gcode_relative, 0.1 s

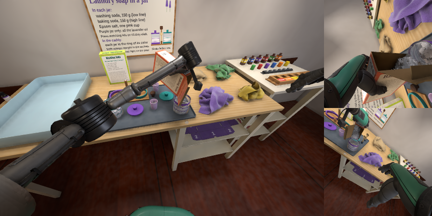R 396 -394 292, 0 1 -100, 97 25 0, 96, tips 15 -12 123, 21 106 124, 4 106 125, -13 107 122, -28 104 102. L 683 -45 228, 57 52 -63, -67 75 2, 54, tips 15 -5 124, 21 -75 126, 5 -75 125, -12 -75 122, -28 -88 110. Base. Head 3 37. Camera 143 4 496, 71 4 -70, 5 -100 -1

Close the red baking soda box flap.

T2 G91 G1 X5.6 Y5.3 Z0.3 A0.0 B0.0 C0.0 S39.5
